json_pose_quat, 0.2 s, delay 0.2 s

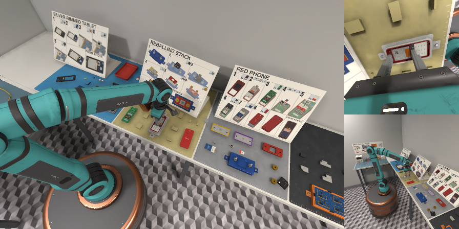R 489 -131 32, 0 0 -100, -98 -21 0, 50. Camera 108 -433 780, 49 29 -82, 58 -81 6
{"arm": {"position": [0.489, -0.131, 0.032], "rotation": [0.000, -0.777, 0.630, 0.002], "gripper": 0.050}}

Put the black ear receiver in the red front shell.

{"arm": {"position": [0.472, -0.078, 0.077], "rotation": [-0.001, -0.762, 0.648, 0.002], "gripper": 0.023}}
